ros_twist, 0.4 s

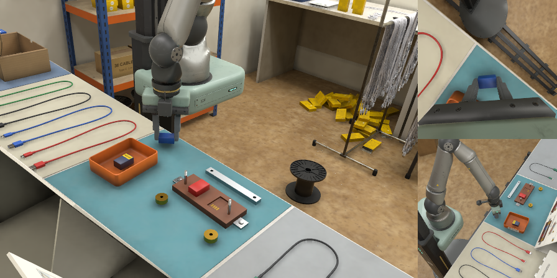R 246 -255 832, 1 0 -100, 72 70 0, 39. Base. Camera 896 -790 1337, -58 62 -52, 71 71 5

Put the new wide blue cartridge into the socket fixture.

twist: {linear: {x: 0.110, y: -0.032, z: 0.123}, angular: {x: 0.00, y: -0.01, z: -1.40}}
gripper: {position: 0.029}
cmd_vel: {linear: {x: -0.001, y: 0.000}, angular: {z: 0.000}}
